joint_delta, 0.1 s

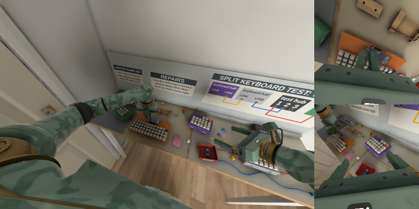R joints 14 59 -28 128 -130 50 -21, 423 -178 174, 51 64 -58, 78 -62 0, 110. L joints 50 36 -59 90 92 -112 -88, 473 226 51, 0 0 -100, 22 -98 0, 13. Torso joints 414. Base. Head 21 47. Camera 117 28 598, 64 24 -73, 36 -93 0

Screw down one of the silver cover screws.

R500500499499500500499500 L501500497499501503769500 E500500
